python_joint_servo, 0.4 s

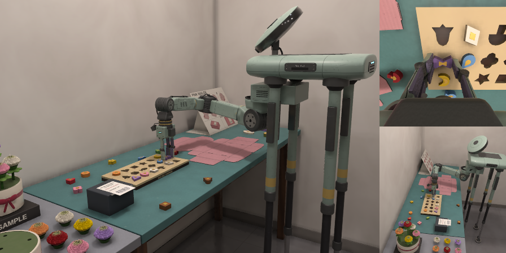R joints 21 95 -81 114 98 -97 -86, 585 263 844, 0 0 -100, 0 100 0, 41. Torso joints 590. Base. Camera -411 1501 1331, 56 -80 -22, -82 -56 -2
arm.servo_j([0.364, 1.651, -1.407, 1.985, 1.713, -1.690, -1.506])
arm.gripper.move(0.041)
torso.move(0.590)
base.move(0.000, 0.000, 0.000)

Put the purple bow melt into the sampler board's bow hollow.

arm.servo_j([0.365, 1.646, -1.413, 1.988, 1.705, -1.686, -1.505])
arm.gripper.move(0.056)
